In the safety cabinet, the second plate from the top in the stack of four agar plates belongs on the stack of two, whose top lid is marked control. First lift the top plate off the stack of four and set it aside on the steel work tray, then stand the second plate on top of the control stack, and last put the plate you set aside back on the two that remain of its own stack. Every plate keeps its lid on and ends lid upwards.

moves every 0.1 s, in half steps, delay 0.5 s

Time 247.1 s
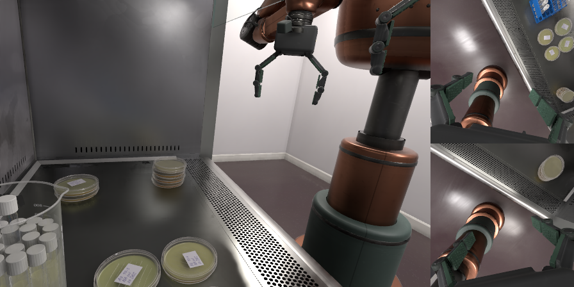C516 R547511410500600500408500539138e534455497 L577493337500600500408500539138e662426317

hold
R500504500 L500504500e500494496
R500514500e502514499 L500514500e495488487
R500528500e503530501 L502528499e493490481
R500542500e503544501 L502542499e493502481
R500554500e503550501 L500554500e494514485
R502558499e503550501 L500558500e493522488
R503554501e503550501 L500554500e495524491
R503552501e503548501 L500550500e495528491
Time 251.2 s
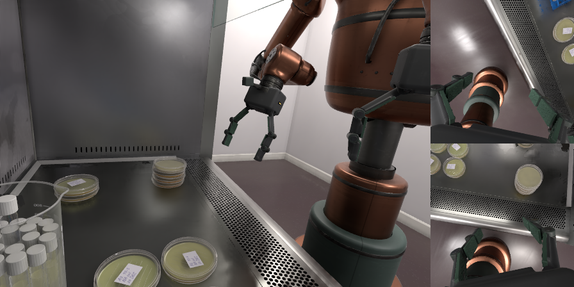C516 R521547409466591478431491571106e550487511 L577528337500600500408500539138e657441310

R438502502479526524500
R433502500479526524500
R423502499482522520500e516522476
R411502499486518515500e487518478
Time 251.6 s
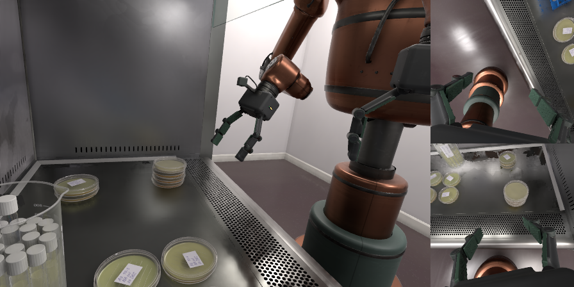C516 R510547409446580474448493585106e562489512 L577528337500600500408500539138e657441310

R404502499492510510500
R407502499
R426502500
R447500501
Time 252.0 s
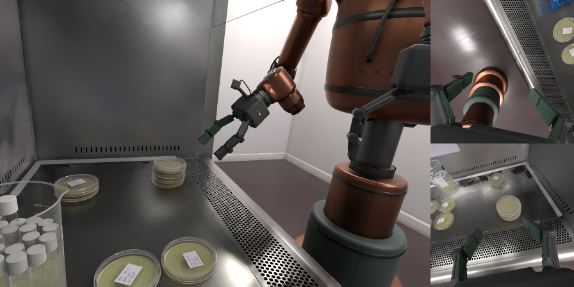C516 R499548409433569474462497592106e569492510 L577528337500600500408500539138e657441310

R472500500
hold
hold
hold
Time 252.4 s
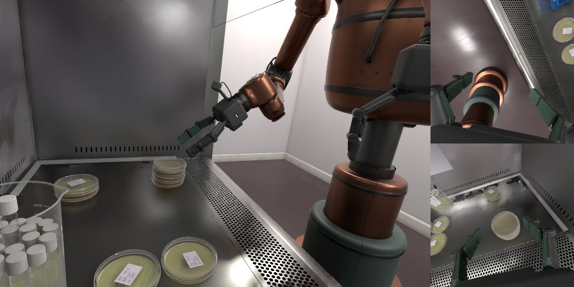C516 R480548409428564475467500595106e561494506 L577528337500600500408500539138e657441310

hold
hold
R498514497
R495530491e499508487
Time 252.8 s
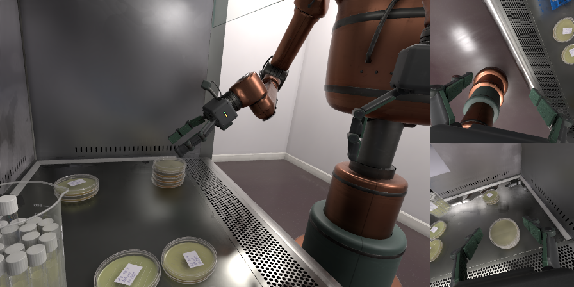C516 R477548409428564475467500594106e559494505 L577528337500600500408500539138e657441310

R491546489e498512480
R489550490498500501500e497514479
R490542492
R494528497
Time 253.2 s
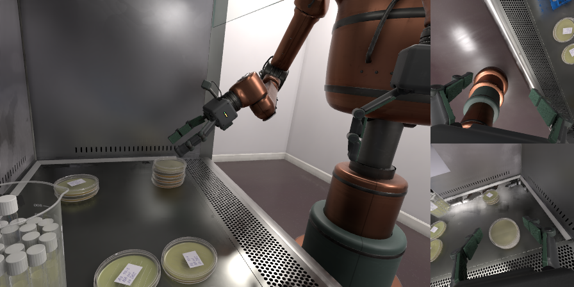C516 R477548409428564475467500595106e559494505 L577528337500600500408500539138e657441310

R496512498
hold
hold
hold
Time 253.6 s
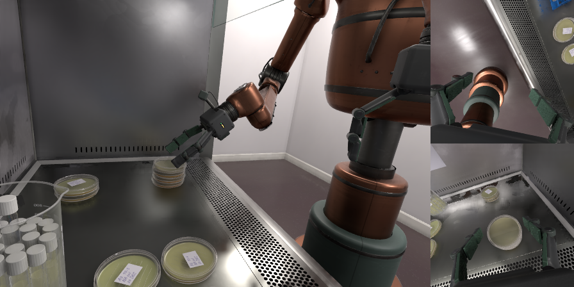C516 R475557407427564475467500595106e559496502 L577528337500600500408500539138e657441310

hold
R501500502500500500483
hold
hold
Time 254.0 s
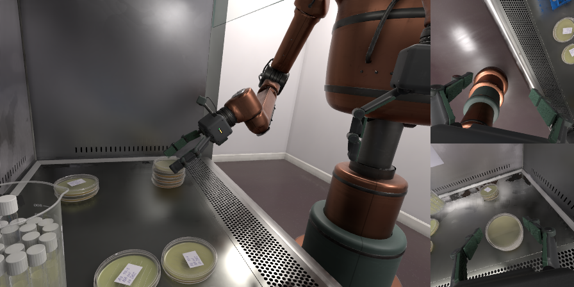C516 R474559407427564475467500595106e559497500 L577528337500600500408500539138e657441310

hold
hold
hold
R505498501
R513496506499502498497
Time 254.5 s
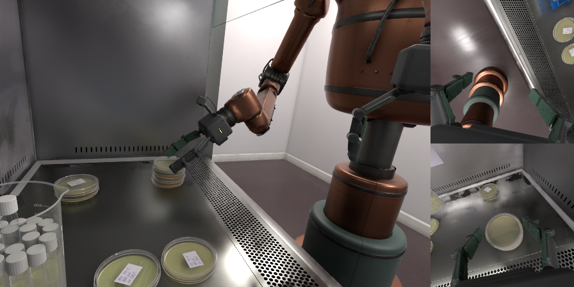C516 R474559407427564475467500595101e559497501 L577528337500600500408500539138e657441310

R520496511
R520498511
R517500509502500499500
hold
R500498500
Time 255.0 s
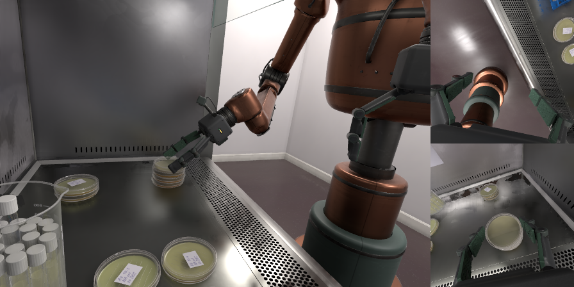C516 R474559407427564475467500595091e559497501 L577528337500600500408500539138e657441310

R495498499
R494498497
hold
hold
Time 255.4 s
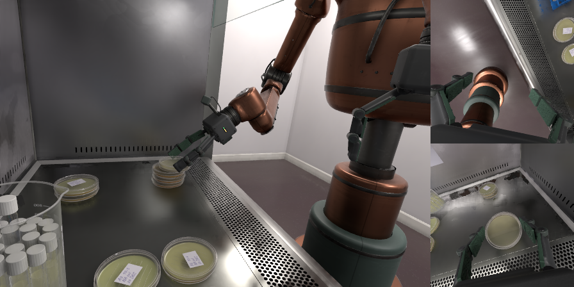C516 R478559409428565475468501595091e562497502 L577528337500600500408500539138e657441310

hold
R500500500500500500515
hold
hold
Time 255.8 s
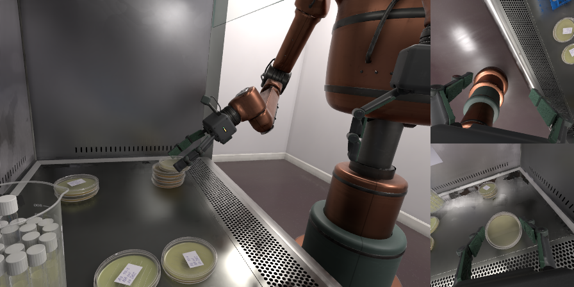C516 R477559409428565476468500595091e561497502 L577528337500600500408500539138e657441310

hold
hold
hold
hold
hold
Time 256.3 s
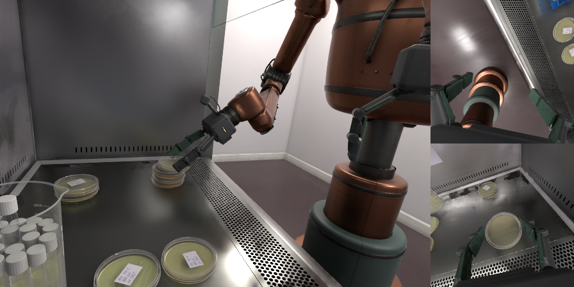C516 R477559408428565476468500595091e561497502 L577528337500600500408500539138e657441310

R503500501499500503500
R513504506499498505500
R525510511496500509500
R536518514496500516500
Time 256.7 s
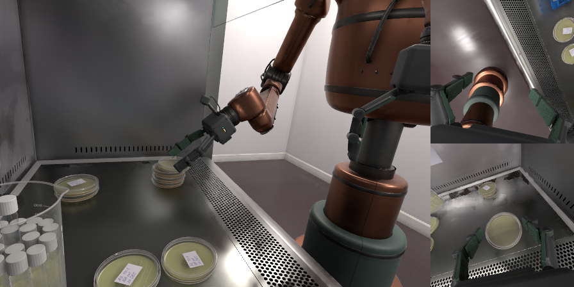C516 R477559408428565476468500595105e561497502 L577528337500600500408500539138e657441310

R540526513493500520500
R534528510494498517500
R520522507495498512500
R506512503
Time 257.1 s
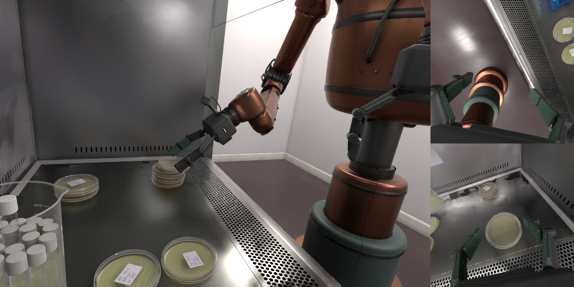C516 R478559409427564475468500595106e563497502 L577528337500600500408500539138e657441310

R501506502
hold
hold
R502500499500500500463
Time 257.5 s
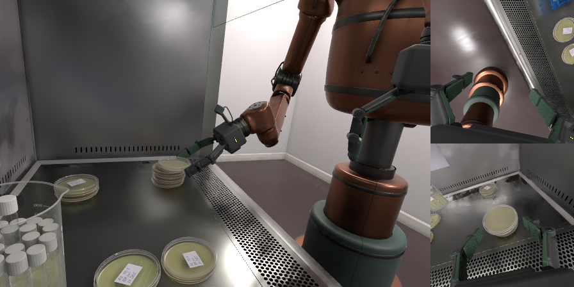C516 R485564411420554473468500595106e576498502 L577528337500600500408500539138e657441310

R500500500
hold
hold
hold
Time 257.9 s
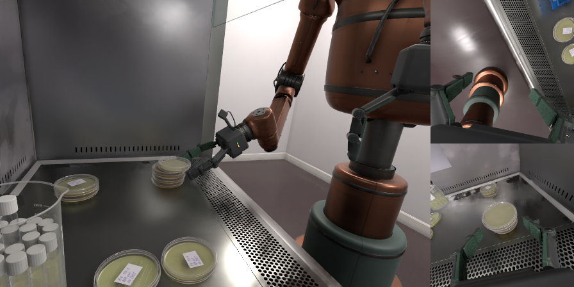C516 R485565411420553472467500595106e576498501 L577528337500600500408500539138e657441310

hold
hold
hold
hold
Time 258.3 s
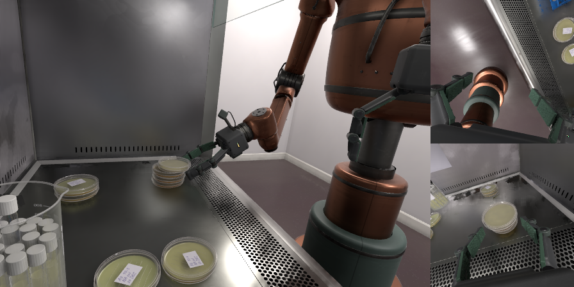C516 R485565411420553472467500595088e576498501 L577528337500600500408500539138e657441310

R500500500500500500492
hold
hold
hold
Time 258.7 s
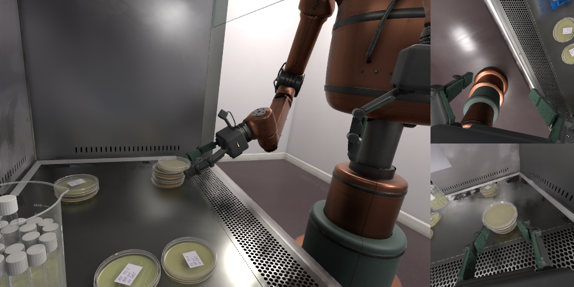C516 R485565411420553472467500595075e576498501 L577528337500600500408500539138e657441310

hold
R500496500
R500492500e494496506
R500490500
R501490502
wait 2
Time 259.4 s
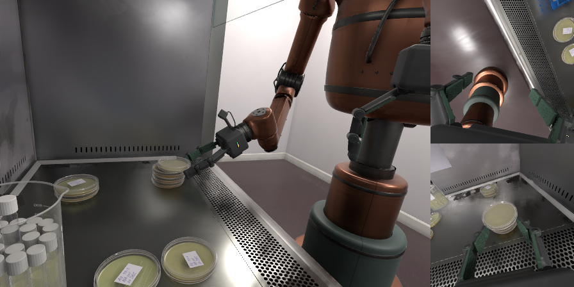C516 R485565411420553472467500595075e576498501 L577528337500600500408500539138e657441310

hold
hold
hold
R504488500
